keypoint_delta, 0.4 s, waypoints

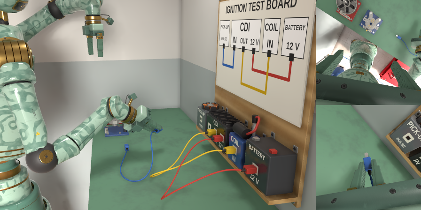R -9 394 1083, 74 54 40, 67 -65 -37, 15. L -270 114 1271, 0 100 0, 51 0 -86, 110. Base. Camera 1291, 0 26 96, 100 1 0

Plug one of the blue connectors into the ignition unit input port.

R520508530562452406530463417 L500500500 B500500500
